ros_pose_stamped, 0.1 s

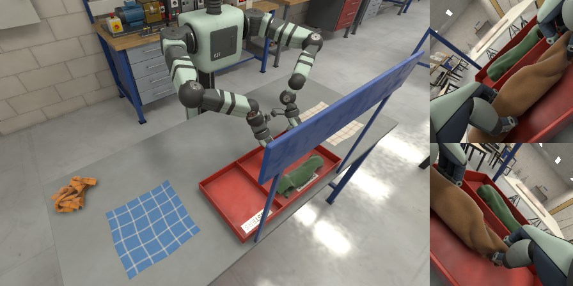R 539 -37 36, -3 10 -99, 99 10 -2, 1, tips 12 30 106, 17 43 106, 3 43 106, -11 38 102. L 523 117 36, 0 -11 -99, -99 -11 1, 18, tips 14 -16 105, 18 -49 105, 2 -44 107, -11 -42 103. Base. Camera 917 -587 770, -58 39 -72, 57 82 -1
right_pose: {position: {x: 0.5388, y: -0.0368, z: 0.0360}, orientation: {x: -0.669, y: -0.741, z: -0.026, w: 0.043}}
right_gripper: {position: 0.0006}
right_thumb: {thumb_x: 0.0121, thumb_y: 0.0300, thumb_z: 0.1056}
right_index: {index_x: 0.0175, index_y: 0.0433, index_z: 0.1058}
right_middle: {middle_x: 0.0026, middle_y: 0.0430, middle_z: 0.1058}
right_ring: {ring_x: -0.0110, ring_y: 0.0379, ring_z: 0.1017}
left_pose: {position: {x: 0.5225, y: 0.1174, z: 0.0361}, orientation: {x: 0.744, y: -0.666, z: 0.036, w: 0.042}}
left_gripper: {position: 0.0178}
left_thumb: {thumb_x: 0.0140, thumb_y: -0.0158, thumb_z: 0.1048}
left_index: {index_x: 0.0181, index_y: -0.0486, index_z: 0.1046}
left_middle: {middle_x: 0.0022, middle_y: -0.0439, middle_z: 0.1068}
left_ring: {ring_x: -0.0110, ring_y: -0.0419, ring_z: 0.1028}
base: {forward: 0.0000, left: 0.0000, turn_left: 0.000}

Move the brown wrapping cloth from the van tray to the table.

right_pose: {position: {x: 0.5404, y: -0.0372, z: 0.0463}, orientation: {x: -0.669, y: -0.741, z: -0.027, w: 0.043}}
right_gripper: {position: 0.0000}
right_thumb: {thumb_x: 0.0136, thumb_y: 0.0478, thumb_z: 0.0988}
right_index: {index_x: 0.0169, index_y: 0.0335, index_z: 0.1019}
right_middle: {middle_x: 0.0033, middle_y: 0.0379, middle_z: 0.1032}
right_ring: {ring_x: -0.0110, ring_y: 0.0387, ring_z: 0.1017}
left_pose: {position: {x: 0.5240, y: 0.1154, z: 0.0467}, orientation: {x: 0.744, y: -0.666, z: 0.036, w: 0.042}}
left_gripper: {position: 0.0028}
left_thumb: {thumb_x: 0.0139, thumb_y: -0.0347, thumb_z: 0.1007}
left_index: {index_x: 0.0176, index_y: -0.0417, index_z: 0.1024}
left_middle: {middle_x: 0.0034, middle_y: -0.0363, middle_z: 0.1032}
left_ring: {ring_x: -0.0103, ring_y: -0.0391, ring_z: 0.1017}
base: {forward: 0.0001, left: -0.0001, turn_left: 0.000}
